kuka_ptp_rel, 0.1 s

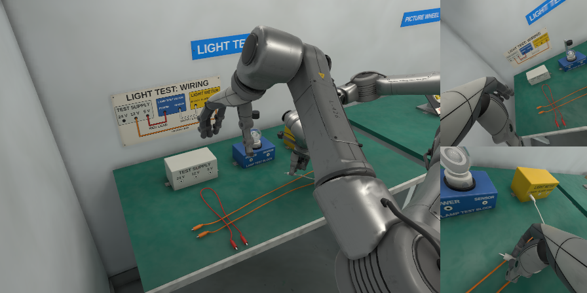R joints 74 19 -82 79 -117 90 -27, 564 45 47, 2 35 -94, 26 -91 -34, 0, tips 18 41 122, 19 63 123, 7 48 68, -11 46 60. L joints -15 90 49 127 91 -86 34, 448 505 453, 0 0 -100, -100 0 0, 104, tips 9 10 133, 25 -112 135, 7 -113 135, -11 -113 131. Torso joints 767. Base. Camera 45 898 777, 64 -57 -52, -68 -73 -4

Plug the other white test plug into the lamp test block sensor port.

R: PTP_REL {A1 -0.54, A2 0.11, A3 0.91, A4 -1.14, A5 0.66, A6 0.01, A7 2.11}
